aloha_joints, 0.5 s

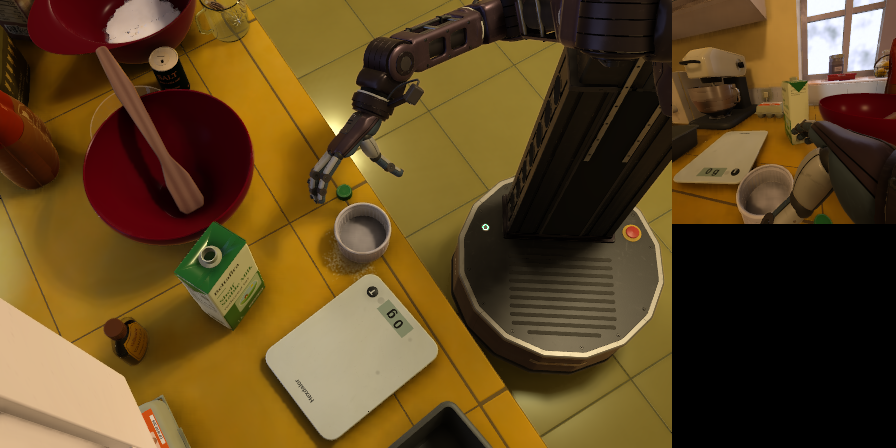R joints -42 10 73 122 78 -51 20, 198 -485 101, 71 25 -66, 45 -88 16, 81, tips 13 -27 93, 18 106 93, 3 107 94, -11 108 91, -25 103 73. Torso joints 758. Camera 684 -440 1105, -39 -7 -92, -7 100 -5
[-0.741, 0.166, 1.281, 2.121, 1.369, -0.897, 0.345, 1.00, 0.013, -0.027, 0.093, 0.018, 0.106, 0.093, 0.003, 0.107, 0.094, -0.011, 0.108, 0.091, -0.025, 0.103, 0.073, 0.758]

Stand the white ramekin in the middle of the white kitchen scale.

[-0.715, 0.164, 1.255, 2.104, 1.314, -0.881, 0.372, 1.00, 0.013, -0.028, 0.093, 0.018, 0.107, 0.093, 0.003, 0.107, 0.094, -0.011, 0.106, 0.091, -0.025, 0.103, 0.074, 0.758]
